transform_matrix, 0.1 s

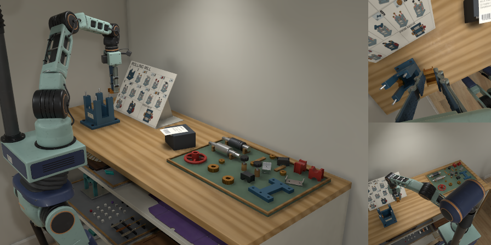R 504 369 226, 0 -1 -100, -22 -98 1, 29. Base. Camera -527 -1440 830, 59 72 -36, 77 -63 -1
matrix: 0.975 -0.220 0.002 0.504 -0.220 -0.975 -0.012 0.369 0.005 0.011 -1.000 0.226; gripper: 0.029
base: 0.000 0.000 0.000

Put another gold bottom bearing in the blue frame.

matrix: 0.997 -0.083 0.002 0.497 -0.082 -0.997 -0.005 0.427 0.003 0.005 -1.000 0.226; gripper: 0.018
